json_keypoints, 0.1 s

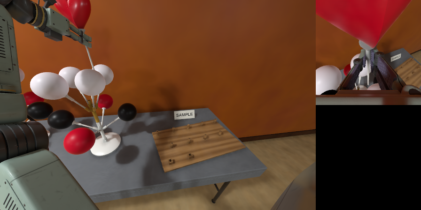R 872 -38 637, 59 -69 -43, -73 -68 8, 8. Base. Camera 234 -45 639, 74 -42 -52, -50 -87 0
{"arm": {"points": [801.1, 44.3, 688.0, 882.3, -28.4, 635.9, 861.8, -47.4, 638.0]}, "base": [0.0, 0.0, 0.000]}

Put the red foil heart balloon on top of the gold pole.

{"arm": {"points": [814.6, 88.0, 698.0, 893.5, 11.7, 648.4, 878.7, -1.9, 649.8]}, "base": [-0.1, -0.1, 0.000]}
